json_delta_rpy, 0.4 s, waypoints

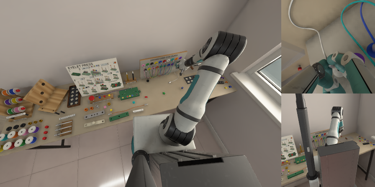R 673 -258 129, 55 10 -83, 81 15 56, 30, tips 0 28 100, 8 0 144, 12 17 147, -13 16 147, -7 -1 144. Base. Camera 8 180 837, 48 -4 -88, -8 -100 0

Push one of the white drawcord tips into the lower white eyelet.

{"arm": {"position": {"x": -0.1, "y": 0.4, "z": 0.9}, "rotation": {"roll": 0.2, "pitch": -0.9, "yaw": 0.0}, "grip": 0.17, "thumb": {"thumb_x": 0.0, "thumb_y": -0.2, "thumb_z": 0.6}, "index": {"index_x": -15.3, "index_y": 2.2, "index_z": -9.6}, "middle": {"middle_x": -2.2, "middle_y": -1.6, "middle_z": -1.4}, "ring": {"ring_x": 2.9, "ring_y": -1.9, "ring_z": -2.9}, "little": {"little_x": 18.8, "little_y": 2.4, "little_z": -13.6}}}
